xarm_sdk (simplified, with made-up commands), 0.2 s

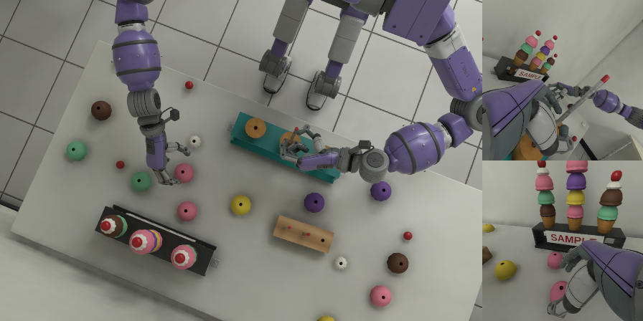R 593 -210 817, 0 57 -82, 100 0 0, 66, tips 15 6 124, 24 87 126, 7 87 126, -10 40 66. L 423 35 948, -49 -84 -24, -87 50 0, 13, tips 17 -27 107, 17 -67 108, 7 -44 73, -10 -40 65. Base. Camera 695 16 2256, -12 -5 -99, -37 93 0
right.set_servo_cartesian([593.1, -209.6, 816.9, 180.0, -34.8, 90.0])
right.set_gripper_position(581)
right.move_thumb(14.7, 6.5, 124.5)
right.move_index(24.0, 86.8, 125.5)
right.move_middle(6.7, 87.4, 125.6)
right.move_ring(-9.8, 40.1, 65.9)
left.set_servo_cartesian([422.9, 35.1, 948.4, 179.3, -75.9, -119.3])
left.set_gripper_position(114)
left.move_thumb(17.2, -27.2, 106.5)
left.move_index(17.3, -66.5, 107.6)
left.move_middle(6.6, -43.8, 73.5)
left.move_ring(-10.0, -40.0, 65.4)
base.move(0.0, 0.0, 0.0)

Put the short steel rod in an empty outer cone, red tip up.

right.set_servo_cartesian([593.0, -209.6, 816.8, 180.0, -34.8, 90.0])
right.set_gripper_position(585)
right.move_thumb(14.8, 7.0, 124.5)
right.move_index(24.0, 86.2, 125.5)
right.move_middle(6.7, 87.6, 125.6)
right.move_ring(-9.8, 40.1, 66.0)
left.set_servo_cartesian([426.9, 41.5, 948.4, 179.3, -75.9, -119.2])
left.set_gripper_position(118)
left.move_thumb(17.1, -27.3, 106.5)
left.move_index(16.8, -66.1, 107.4)
left.move_middle(6.6, -44.0, 73.1)
left.move_ring(-10.1, -40.2, 64.9)
base.move(0.1, 0.1, 0.0)
